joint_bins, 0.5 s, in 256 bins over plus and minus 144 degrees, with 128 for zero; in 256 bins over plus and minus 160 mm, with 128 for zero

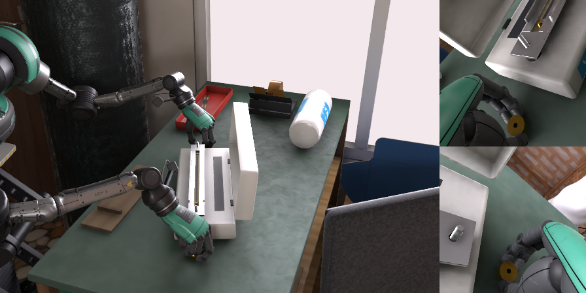R joints 78 36 -76 79 42 -67 60, 661 -180 15, -1 0 -100, 98 -19 -1, 18, tips 14 28 124, 24 62 126, 6 60 125, -9 40 59, -21 40 54. L joints 35 33 -7 90 48 -78 -19, 588 304 15, -1 -1 -100, -90 44 0, 19, tips 15 -28 124, 24 -62 125, 6 -62 125, -10 -40 59, -21 -40 53. Torso joints 221. Base. Camera 854 -1092 847, -12 85 -50, 99 14 -1

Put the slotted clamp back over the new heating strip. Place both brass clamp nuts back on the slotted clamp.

133 128 132 131 132 120 125 9 128 128 128 128 128 128 128 128 128 127 129 127 128 129 127 136 129 127 130 130 119 131 12 128 128 128 128 128 128 128 128 128 127 127 127 127 127 127 128 128 128 128
